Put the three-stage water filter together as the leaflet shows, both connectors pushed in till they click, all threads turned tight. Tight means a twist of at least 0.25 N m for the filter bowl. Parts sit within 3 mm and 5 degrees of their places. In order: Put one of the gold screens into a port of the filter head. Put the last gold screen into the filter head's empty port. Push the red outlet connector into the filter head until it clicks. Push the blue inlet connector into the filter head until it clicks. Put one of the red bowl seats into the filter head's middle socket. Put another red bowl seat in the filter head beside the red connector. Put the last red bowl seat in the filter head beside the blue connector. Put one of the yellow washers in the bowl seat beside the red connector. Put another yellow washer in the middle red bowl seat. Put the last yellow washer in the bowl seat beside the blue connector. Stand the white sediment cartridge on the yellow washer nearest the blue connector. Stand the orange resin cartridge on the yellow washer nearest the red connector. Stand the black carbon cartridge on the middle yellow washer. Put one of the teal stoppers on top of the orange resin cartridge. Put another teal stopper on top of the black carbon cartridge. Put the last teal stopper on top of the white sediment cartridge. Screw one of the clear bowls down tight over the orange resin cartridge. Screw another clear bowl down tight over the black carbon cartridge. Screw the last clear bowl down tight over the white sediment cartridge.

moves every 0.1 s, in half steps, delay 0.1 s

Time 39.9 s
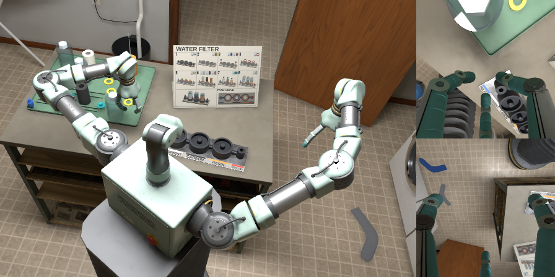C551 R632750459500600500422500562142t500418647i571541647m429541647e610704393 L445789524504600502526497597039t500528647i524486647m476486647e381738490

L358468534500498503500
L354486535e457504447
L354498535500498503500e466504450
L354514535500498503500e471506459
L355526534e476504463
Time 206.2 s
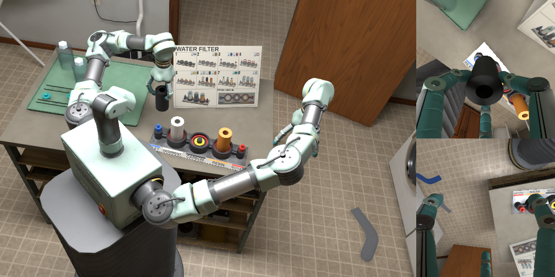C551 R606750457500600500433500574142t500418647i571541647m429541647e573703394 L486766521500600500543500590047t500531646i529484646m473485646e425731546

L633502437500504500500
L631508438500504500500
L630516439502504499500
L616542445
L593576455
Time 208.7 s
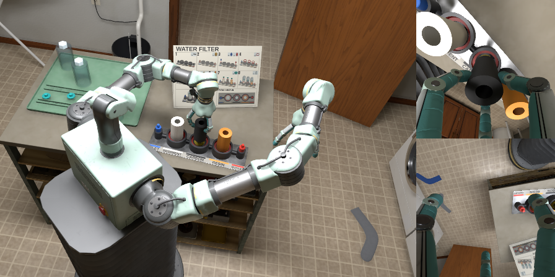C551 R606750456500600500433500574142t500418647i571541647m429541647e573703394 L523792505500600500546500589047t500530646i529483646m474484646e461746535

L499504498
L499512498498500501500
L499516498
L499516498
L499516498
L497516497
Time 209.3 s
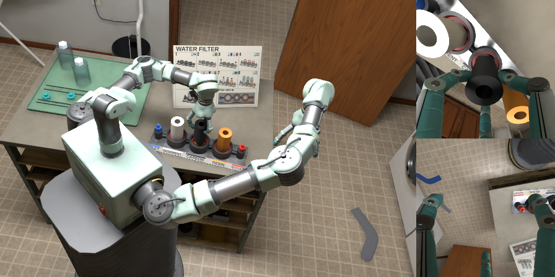C551 R606750456500600500433500574142t500418647i571541647m429541647e573703394 L523795505499600499546501589047t500530646i529483646m474484646e461749535

L496516498
L496514498
L497510500
L497506500
hold
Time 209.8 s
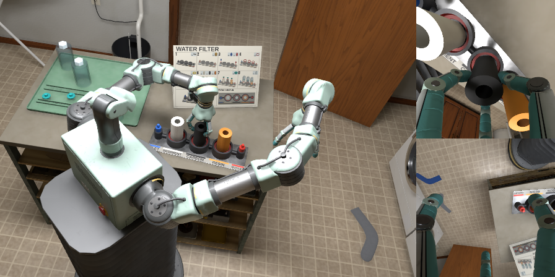C551 R606750456500600500433500574142t500418647i571541647m429541647e573703394 L523798504499600499546501589047t500530646i529483646m474484646e461751535

Li477510491m523508491
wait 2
L497498500t500493498i488505497m512505497
Lt500501500i499500500m500501500
Lt500502500i501499500m499500500
Lt500503500i502499500m498499500
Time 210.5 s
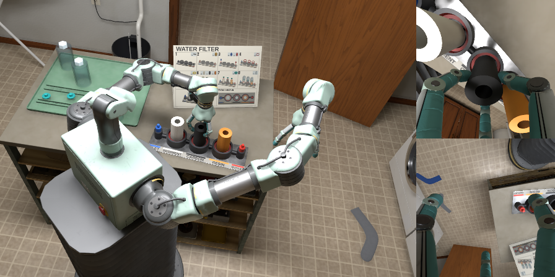C551 R606750456500600500433500574142t500418647i571541647m429541647e573703394 L523798504499600499546501589049t500531646i530483647m472484647e461751535

Lt500503500i503499500m498498500
Lt500508501i507496500m492495500
Lt500509501m491495500
Lt500508501
Lt500504500
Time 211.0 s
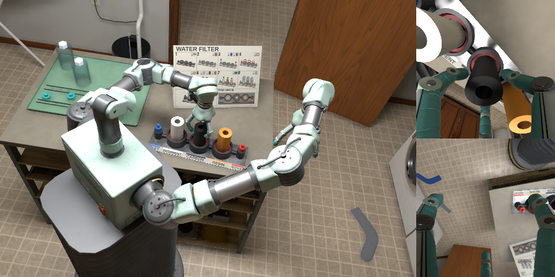C551 R606750456500600500433500574142t500418647i571541647m429541647e573703394 L523799505499600499546501589064t500539647i536479647m466480647e461751535

hold
L499488498
L499470498
L499452498
L497442500e512468498
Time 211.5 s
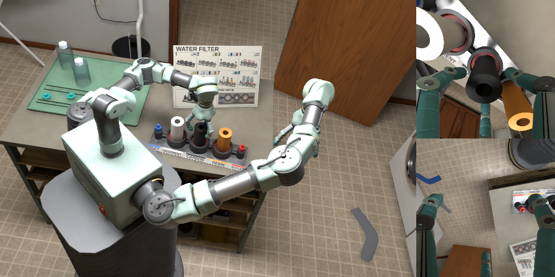C551 R606750456500600500433500574142t500418647i571541647m429541647e573703394 L523796504499600499546501589071t500543647i537478647m462478647e461750535

L496450498
L497466500
hold
hold
hold
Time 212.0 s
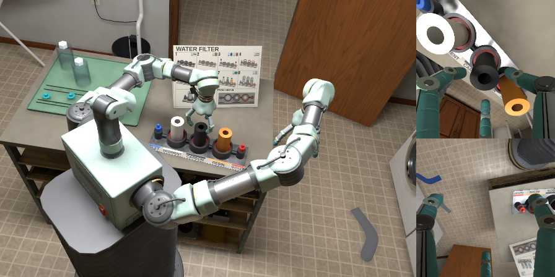C551 R606750456500600500433500574142t500418647i571541647m429541647e573703394 L523789505499600499546501589071t500543647i537478647m462478647e462745535

hold
L483488504t500496500i496502500m504502500
L465480511t500488500i490506500m511506500
L437474525t500488500i490506500m511506500
L412474536t500488500i489506500m511507500
L389478545t500488500i489506500m511507500
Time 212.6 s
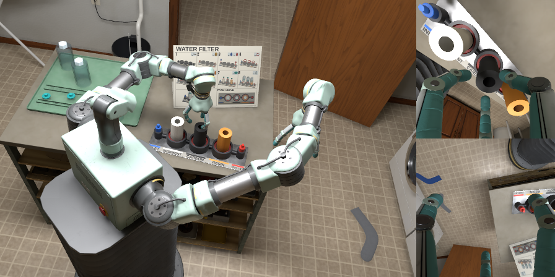C551 R606750456500600500433500574142t500418647i571541647m429541647e573703394 L518787507500600499546501589049t500532647i529483647m472483647e458744537

L373484551t500494500i495503500m505503500
L364490553t500495498i493504497m507504497
L360492554t500497500i497502500m504502500
L360492554t500496499i495503498m505503498
L360492554t500491497i489506495m511506495
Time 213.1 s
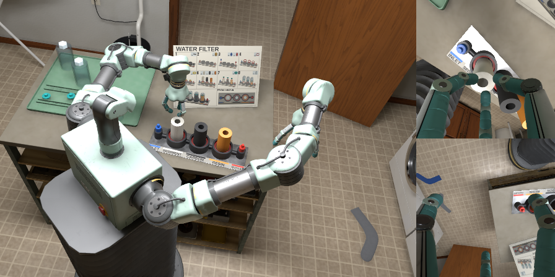C551 R606750456500600500433500574142t500418647i571541647m429541647e573703394 L493784517500600499546501589027t500522646i519489646m482489646e434742545

L360494554501500502500t500499500i499501500m501501500
L361494556t500496499i495503498m506504498
L362494554t500503502i505498503m495497503
L362492554t500498500i498501500m502501500
L361492553t500503502i504498503m495497503
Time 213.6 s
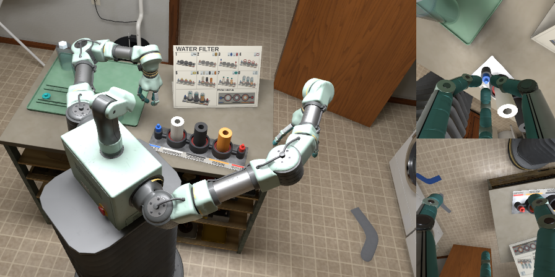C551 R605750457500600500433500574142t500418647i571541647m429541647e573703394 L466783528500600500546500589017t500518645i514492645m486492645e402741545

L361492553
L361494553
L361494553500500500500t500501500
L362494554
L362496554
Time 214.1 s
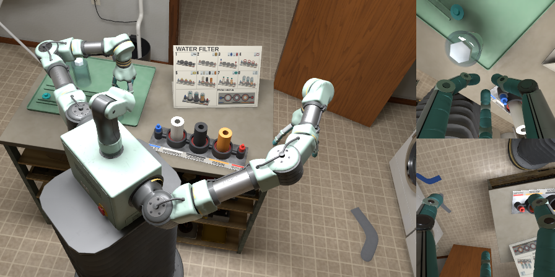C551 R605750457500600500433500574142t500418647i571541647m429541647e573703394 L438783539500600499546501589023t500520647i517490647m483490647e372738534

L362498554
L361502553
L365516552
L370534551
L376554548
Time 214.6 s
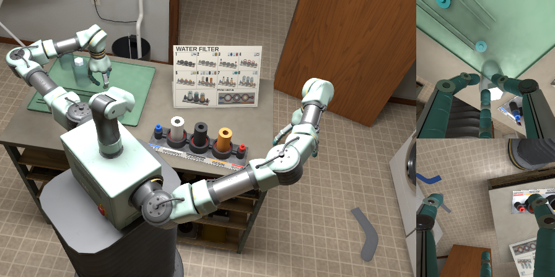C551 R605750457500600500433500574142t500418647i571541647m429541647e573704395 L409785551500600499546501589023t500520647i517490647m483490647e349735515

L379566546503500500500
L381574546
L381576546e473508465
L383576545
L385576543
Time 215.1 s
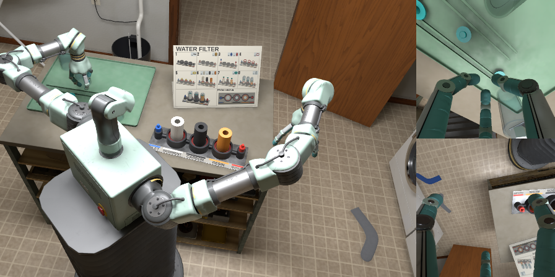C551 R605750457500600500433500574142t500418647i571541647m429541647e573703395 L385799561500600499546500589023t500520647i517490647m483490647e342735506

L396574539
L411568531
L437556522
L461544513
L480528507
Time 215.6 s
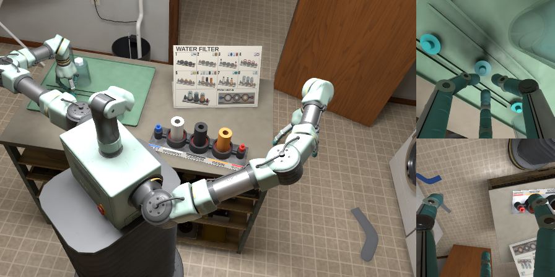C551 R605750457500600500433500574142t500418647i571541647m429541647e573703395 L370812567500600499546500589023t500520647i517490647m483490647e341736505

hold
hold
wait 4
L502496496
L503496495
hold
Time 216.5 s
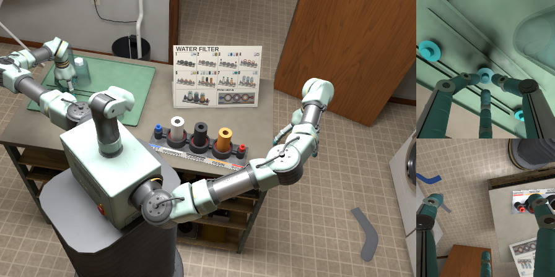C551 R605750457500600500433500574142t500418647i571541647m429541647e573703395 L368815568500600500546500589023t500520647i517490647m483490647e341737505

hold
hold
L500518497
L499536496
L502536496
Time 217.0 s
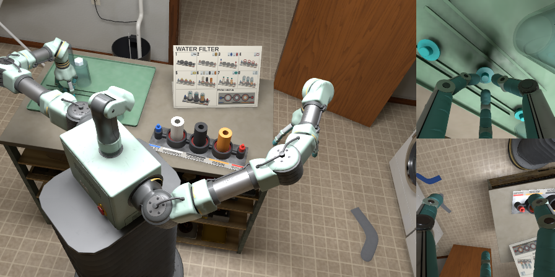C551 R605750457500600500433500574142t500418647i571541647m429541647e573703395 L368816568500600500546500589023t500520647i517490647m483490647e341737505

hold
hold
L500498497
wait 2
Lt500495500i495503500m505503500
hold
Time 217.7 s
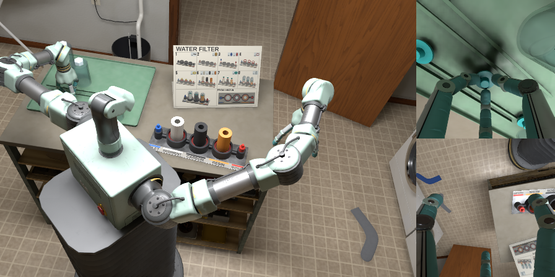C551 R605750457500600500433500574142t500418647i571541647m429541647e573703395 L368820568500600500546500589023t500520647i517490647m483490647e342737506

Lt500495500i495503500m505503500
Lt500495500i495503499m506503499
Lt500495500i499500499m501501499
Lt500497498i495503497m505503497
Lt500495497i491505495m509506495
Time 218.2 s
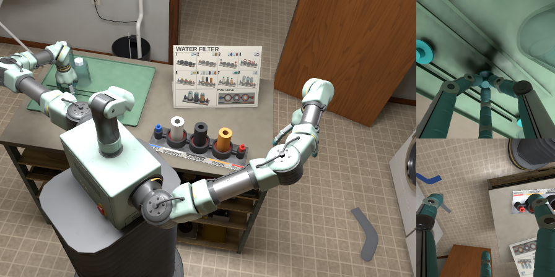C551 R605750457500600500433500574142t500418647i571541647m429541647e573703395 L368820568500600500546500589013t500513647i513493647m487492647e342737506

Lt500493495i487508493m513508493
Lt500492496i488506494
L500492497m511506494
L502482496e500506500
L505464496
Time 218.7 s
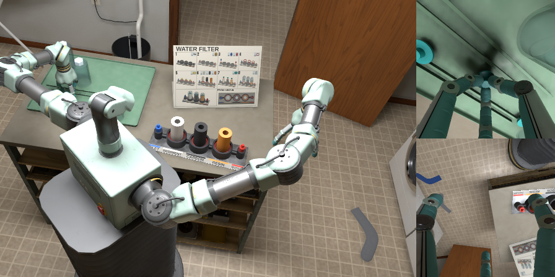C551 R605750457500600500433500574142t500418647i571541647m429541647e573703395 L368820568500600500546500589011t500513646i512494646m488494647e342737506

L518444490
L540426482
L566416470
L591410462
L607406456e511492517
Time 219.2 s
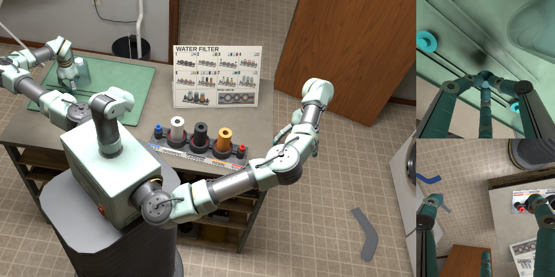C551 R605750457500600500433500574142t500418647i571541647m429541647e573704395 L373810566500600500546500589010t500513646i512494646m488493647e341736504

L614406452e516498525
L616404451499502498500
L616404451
L617406450
L617410450
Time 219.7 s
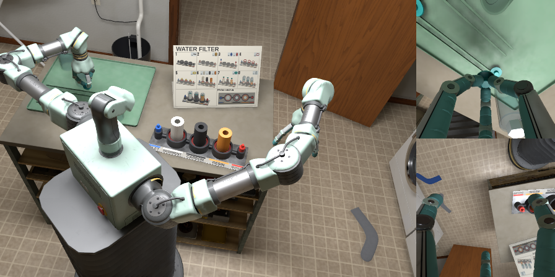C551 R605750457500600500433500574142t500418647i571541647m429541647e573703395 L395792557500600500547500588010t500513646i512494646m488493647e344734509

L623422447
L630444446
L638468443
L642484442500502500500
L642492439
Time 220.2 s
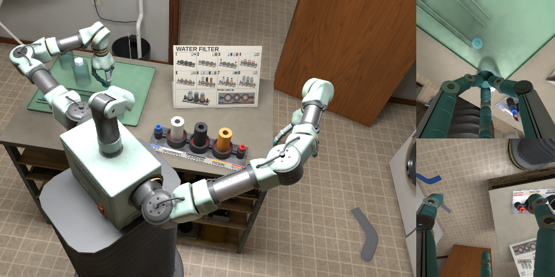C551 R605750457500600500433500574142t500418647i571541647m429541647e573703395 L420779548500600500547500588010t500513646i512494646m489493647e356735522

L644496438
L645498439
L645498439
L645498439
L645498439
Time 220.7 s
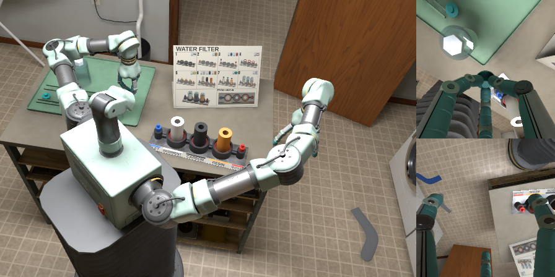C551 R605750457500600500433500574142t500418647i571541647m429541647e573703394 L449778537500600500548500588010t500513646i512494646m489493647e381738539

L645500439
L645500439500502500500
L644500438
L642498439
L642498439e661490489
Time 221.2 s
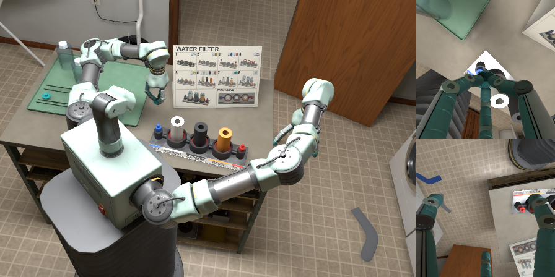C551 R606750457500600500433500574142t500418647i571541647m429541647e573703394 L481779525500600500548500588010t500513646i512494646m489493647e421741546

L644500440
L644500440
L644498440
L644498440
L644500440t500492496i488504494m510507494
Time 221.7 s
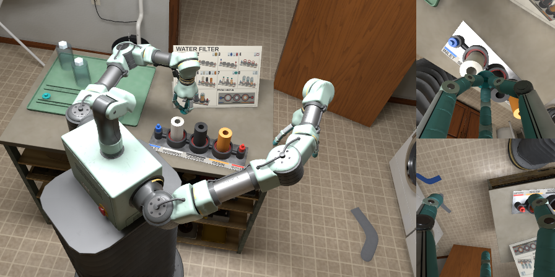C551 R606750456500600500433500574142t500418647i571541647m429541647e573703394 L510779513499600500548501587010t500513646i512494646m489493647e451738540

L644500440500502497500
L642500442
L634502444
L619510451
L592518460e582512430
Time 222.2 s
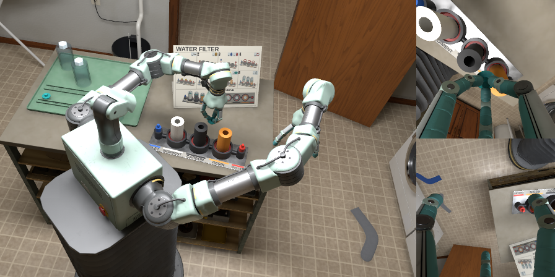C551 R606750456500600500433500574142t500418647i571541647m429541647e573703394 L536779503500600500549501587010t500513646i512494646m488494647e472736529

L560528475
L531528487
hold
L502508499
hold
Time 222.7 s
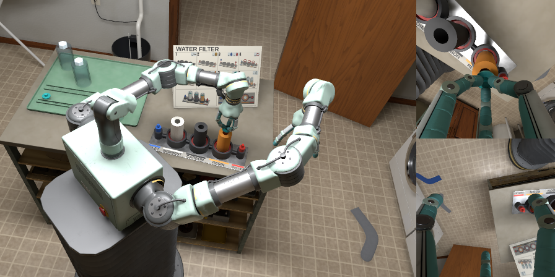C551 R606750456500600500433500574142t500418647i571541647m429541647e573704394 L549784498500600500549500587010t500513646i512494646m488494647e483739520

hold
hold
hold
hold
hold
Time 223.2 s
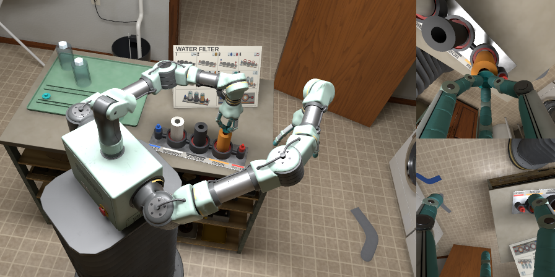C551 R606750456500600500433500574142t500418647i571541647m429541647e573704394 L549785498500600500549500587010t500513646i512494646m488494647e483739519

L493498504
L491498502
L491498502
hold
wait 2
L496502498504500499500
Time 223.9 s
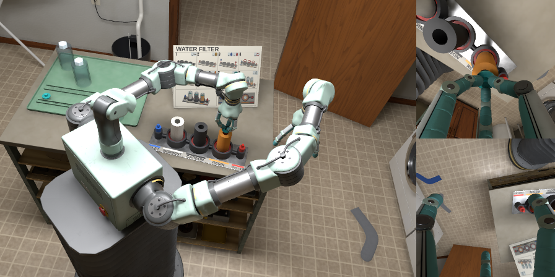C551 R606750456500600500433500574142t500418647i571541647m429541647e573704394 L548785498500600500549500587010t500513646i512494646m488494647e482739520

L496508498506500498500
L495512497
L496512498
L496514501
L496514501
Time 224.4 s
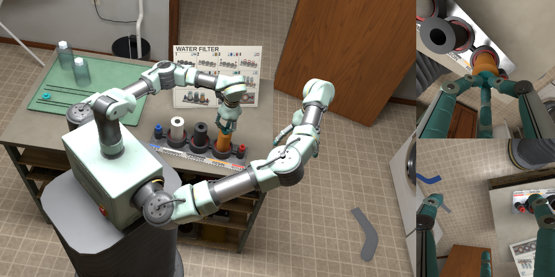C551 R606750456500600500433500574142t500418647i571541647m429541647e573704394 L548787498501600502549497587010t500513646i512494646m488494647e482740520

L497514500
L497510500i489505495m511506494
hold
hold
hold
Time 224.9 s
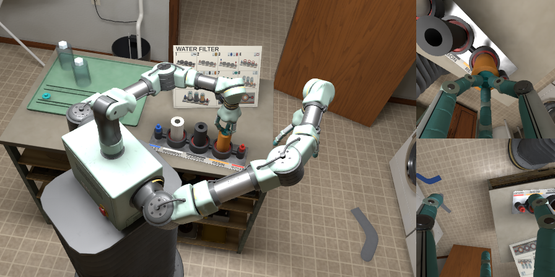C551 R606750456500600500433500574142t500418647i571541647m429541647e573704394 L548789498501600502549497587010t500513646i512494647m488493647e482742520

hold
Lt500496498i494503497m506503497
Lt500499500i499500500m501500500
Lt500502500i501499500m499499500
Lt500503500i502498500m498499500
Lt500504499i503498499m497498499
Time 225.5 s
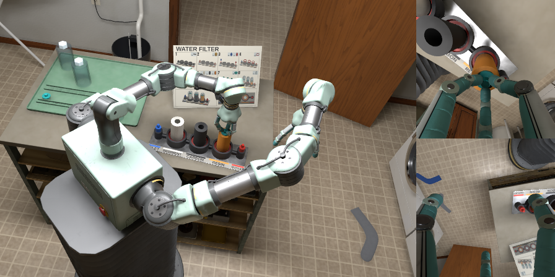C551 R606750456500600500433500574142t500418647i571541647m429541647e573704394 L548790498501600502549497587014t500515646i513493647m487492647e482742520

Lt500504500i504497500m496498500
hold
Lm498499500
L494488500
L491472502
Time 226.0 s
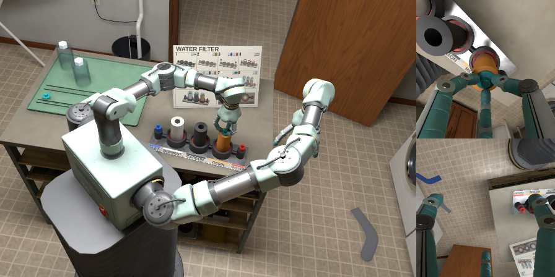C551 R606750456500600500433500574142t500418647i571541647m429541647e573704394 L548789498501600502549497587023t500519646i517490647m483490647e482742520

L472456508
L443450517t500501500
L411456528
L382470538
L365484545e396508575
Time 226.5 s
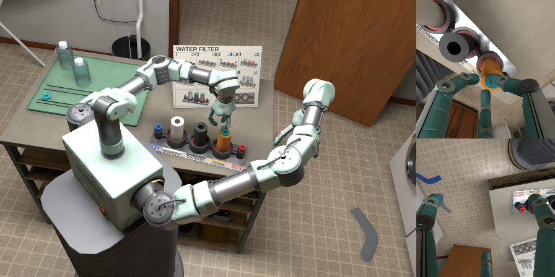C551 R606750456500600500433500574142t500418647i571541647m429541647e573704394 L537782502502600503549497587024t500520646i517490647m483490647e473738528

L355492545e384514570
L352498545500498503500e376520567
L352498545
L352500545
L353500547
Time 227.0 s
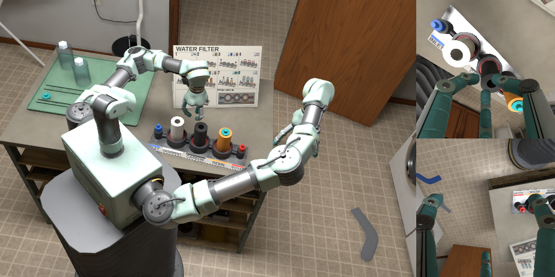C551 R606750456500600500433500574142t500418647i571541647m429541647e573703394 L509781511502600503548497587024t500520646i517490647m483490647e448741541

L352500548498500501500
L350500546
L352500545
L353500544498498501500
L353500544
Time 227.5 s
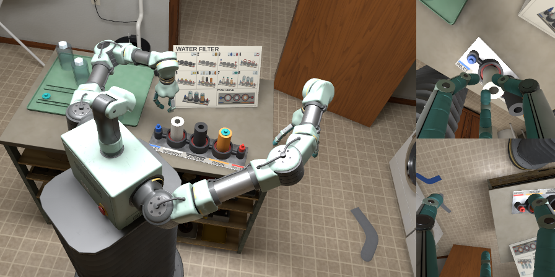C551 R605750457500600500433500574142t500418647i571541647m429541647e573703394 L480782520502600502548497587024t500520646i517490647m483490647e417741546

L355498545
L354498548
L357498551
L357500551
L356500547
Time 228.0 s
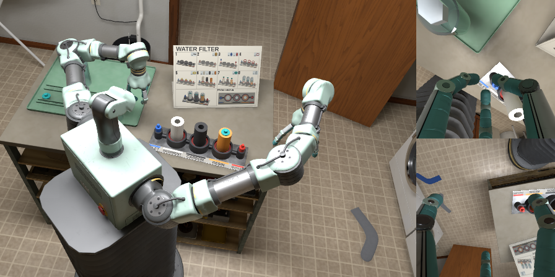C551 R605750457500600500433500574142t500418647i571541647m429541647e573703394 L454782529501600502548498588024t500520646i517490647m483490647e390740542

L355500542498498501500
L354498538
L352498537
L352500539
L353506541e402480400
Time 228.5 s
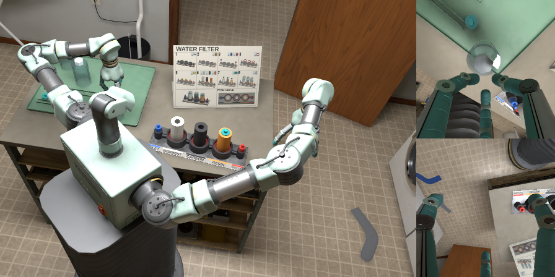C551 R605750457500600500433500574142t500418647i571541647m429541647e573703394 L426782538501600501547499588024t500520646i517490647m483490647e360736525

L358518543e417486405
L360532543501498502500
L362542542
L362548542
L363550540
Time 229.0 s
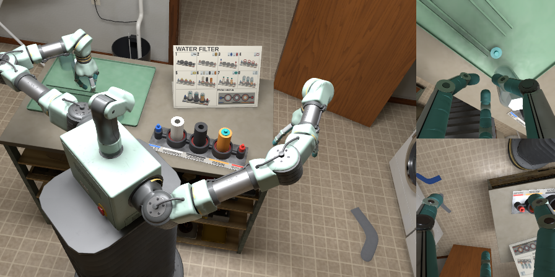C551 R605750457500600500433500574142t500418647i571541647m429541647e573703395 L395789548501600500546499589024t500520646i517490647m483490647e340732503

L363550540e471494448
L363550540e478500459
L363552540500498500500e486508475
L363552540e490510482
L363552540e496514495
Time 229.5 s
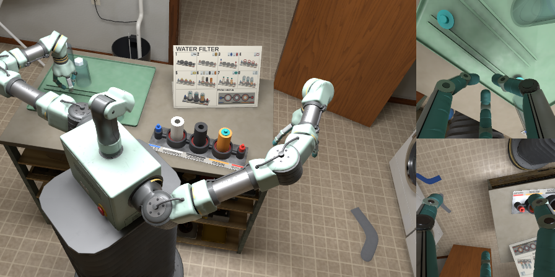C551 R605750457500600500433500574142t500418647i571541647m429541647e573704395 L371799556501600500546500589024t500520646i517490647m483490647e336731495

L363552540
L372550538
L387550534
L411546526
L439542518
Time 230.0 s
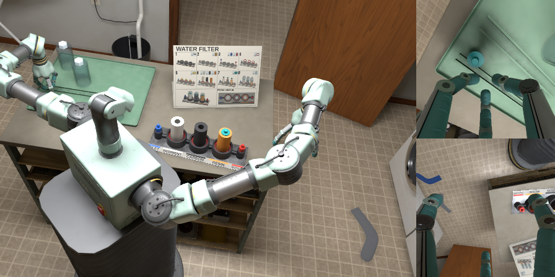C551 R605750457500600500433500574142t500418647i571541647m429541647e573704395 L346809564501600499546500589024t500520646i517490647m483490647e336734495

L465532509
L484518503
L493506498
hold
hold
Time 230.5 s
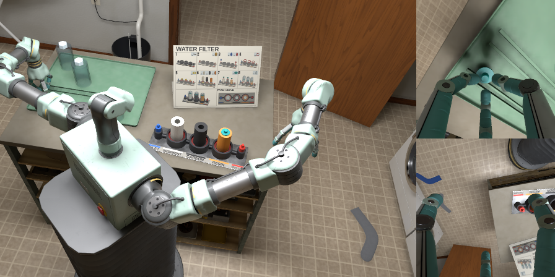C551 R605750457500600500433500574142t500418647i571541647m429541647e573704395 L340815565501600500546500589024t500520646i517490647m483490647e337736497

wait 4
L503496495
hold
L503496495
hold
hold
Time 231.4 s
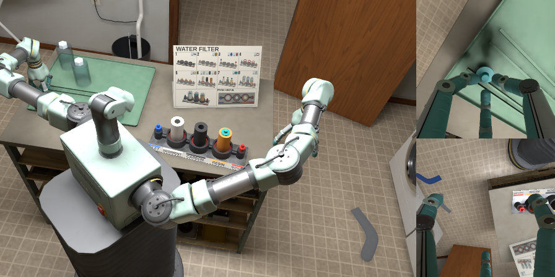C551 R605750457500600500433500574142t500418647i571541647m429541647e573704395 L340815565501600500546500589024t500520646i517490647m483490647e337736497

L502518499
L500534497498498501500e503520510
L502534499
L500522497
L500508497501500502500
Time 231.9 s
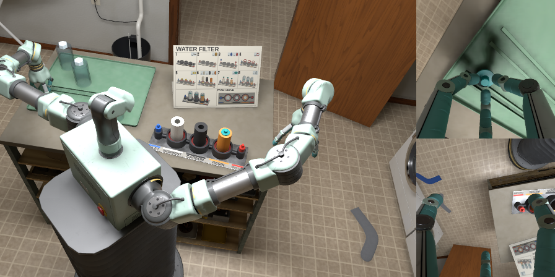C551 R605750457500600500433500574142t500418647i571541647m429541647e573704395 L340820565500600499545501589024t500520646i517490647m483490647e337739498

L500500497
hold
L500496497
Lt500496500i495503499m504502500
hold
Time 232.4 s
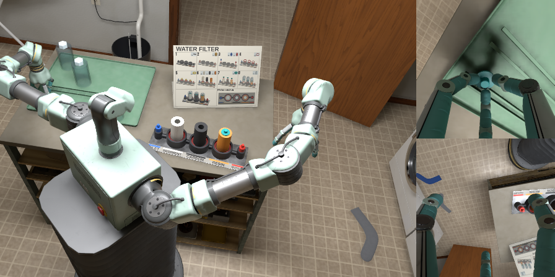C551 R605750457500600500433500574142t500418647i571541647m429541647e573704395 L340820565500600500545500589022t500519646i516490647m484490647e337739498

Lt500496500i495503500m504503500
Lt500496500i496502500m505503500
Lt500496500i496502500m505503500
Lt500496500i500500499m500500499
Lt500498499i495503498m505502497
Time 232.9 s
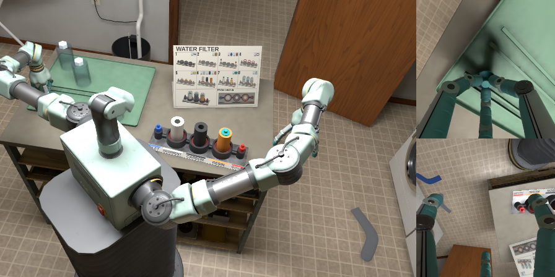C551 R605750457500600500433500574142t500418647i571541647m429541647e573704395 L340820565500600500545500589013t500514647i512493647m487493648e337739498

Lt500495497i491505495m509505495
Lt500493496i487507493m513507493
L500494497
L500488497t500493496i489506494
L503472497
